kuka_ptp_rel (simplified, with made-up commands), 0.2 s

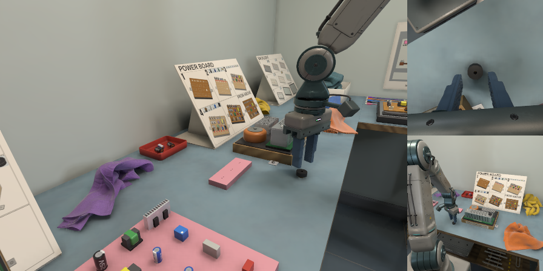R joints -27 18 -10 130 6 33 34, 413 114 847, 0 0 -100, 37 93 0, 36. Torso joints 442. Base. Camera 309 660 1105, 56 -76 -35, -81 -58 -4

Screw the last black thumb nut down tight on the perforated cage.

PTP_REL {A1 -0.03, A2 2.24, A3 -0.11, A4 0.54, A5 1.27, A6 -2.70, A7 1.91}
